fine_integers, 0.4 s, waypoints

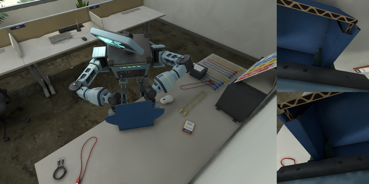R 590 -118 23, 34 1 -94, -4 100 -1, 14. L 577 117 30, 37 3 -93, -5 100 1, 9. Base. Camera 1103 3 912, -67 3 -74, 9 99 -4
59046,-11839,2259,-640,27948,37,1390,57669,11682,3016,-638,27613,249,890,0,0,0

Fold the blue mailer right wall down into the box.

56699,-12121,6477,-639,27651,-34,3090,57874,11492,3162,-563,27519,-95,1,1,-8,0
